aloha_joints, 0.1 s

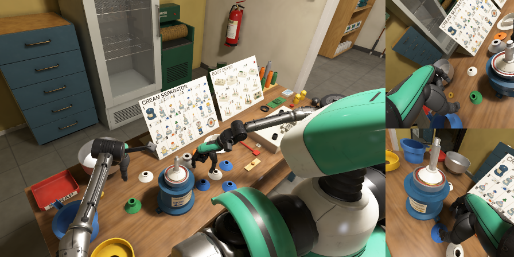R joints 104 24 -110 99 85 -32 33, 481 94 851, -20 16 -97, 64 77 0, 37, tips 15 11 124, 15 82 126, 6 44 74, -10 40 66, -21 39 59. L joints 79 102 -64 122 87 -56 15, 460 393 980, 0 0 -100, -99 14 0, 36, tips 15 -11 125, 15 -82 125, 6 -43 74, -10 -40 66, -22 -39 60. Torso joints 218. Camera -80 401 1586, 70 -31 -64, -36 -93 6
[1.378, 1.782, -1.123, 2.126, 1.525, -0.979, 0.268, 0.38, 0.015, -0.011, 0.125, 0.015, -0.082, 0.125, 0.006, -0.043, 0.074, -0.010, -0.040, 0.066, -0.022, -0.039, 0.060, 1.809, 0.425, -1.927, 1.724, 1.478, -0.554, 0.572, 0.38, 0.015, 0.011, 0.124, 0.015, 0.082, 0.126, 0.006, 0.044, 0.074, -0.010, 0.040, 0.066, -0.021, 0.039, 0.059, 0.218]

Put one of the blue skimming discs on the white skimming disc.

[1.377, 1.782, -1.125, 2.126, 1.523, -0.977, 0.268, 0.38, 0.015, -0.011, 0.124, 0.015, -0.082, 0.125, 0.006, -0.043, 0.074, -0.010, -0.040, 0.066, -0.021, -0.039, 0.060, 1.735, 0.431, -1.976, 1.681, 1.439, -0.474, 0.536, 0.39, 0.015, 0.011, 0.124, 0.015, 0.083, 0.126, 0.006, 0.044, 0.074, -0.010, 0.040, 0.065, -0.021, 0.039, 0.059, 0.218]
